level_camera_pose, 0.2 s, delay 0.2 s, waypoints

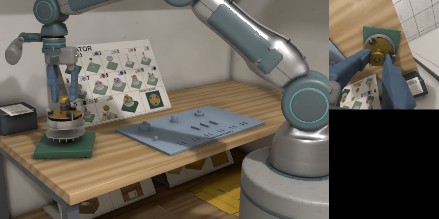R -307 303 1135, 0 100 -1, -100 0 8, 34. Base. Camera 460, 0 28 96, 100 -1 0
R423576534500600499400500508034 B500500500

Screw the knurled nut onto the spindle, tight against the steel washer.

R426576537500600499451501587000 B500499500
